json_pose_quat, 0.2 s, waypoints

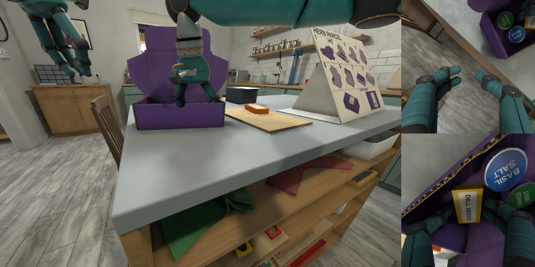R 582 -73 157, 24 -12 -96, 58 81 4, 58, tips 0 -38 146, 12 37 146, -12 36 146. L 557 188 270, 20 -11 -97, -60 -80 -3, 25, tips 0 22 145, 12 -21 146, -12 -20 146. Base. Camera 194 -16 251, 91 -16 -38, -17 -98 0
{"right": {"position": [0.582, -0.073, 0.157], "rotation": [0.132, 0.305, 0.943, -0.023], "gripper": 0.058, "thumb": [0.000, -0.038, 0.146], "index": [0.012, 0.037, 0.146], "middle": [-0.012, 0.036, 0.146]}, "left": {"position": [0.557, 0.188, 0.270], "rotation": [0.021, 0.942, -0.315, 0.113], "gripper": 0.025, "thumb": [0.000, 0.022, 0.145], "index": [0.012, -0.021, 0.146], "middle": [-0.012, -0.020, 0.146]}, "base": [0.000, 0.000, 0.000]}

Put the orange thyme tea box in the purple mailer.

{"right": {"position": [0.582, -0.073, 0.177], "gripper": 0.069, "thumb": [0.000, -0.044, 0.146], "index": [0.012, 0.043, 0.147], "middle": [-0.012, 0.043, 0.147]}, "left": {"position": [0.556, 0.189, 0.270], "rotation": [0.017, 0.943, -0.313, 0.115], "index": [0.012, -0.021, 0.147], "middle": [-0.012, -0.021, 0.146]}}
